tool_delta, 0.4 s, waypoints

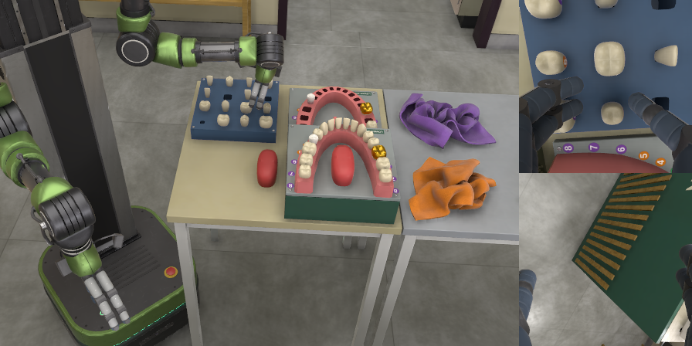R -290 990 610, 33 85 -41, 53 -53 -67, 126, tips 0 -75 146, 12 74 147, -12 74 147. L 5 1069 1373, -20 98 4, 21 0 98, 41, tips 0 30 146, 12 -28 146, -12 -28 146. Base. Camera 1153, 1 71 70, 100 -1 0

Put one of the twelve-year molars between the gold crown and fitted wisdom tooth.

R500500500500500500500 L528502536503504483499t500500500i500500500m500500500 B500500500
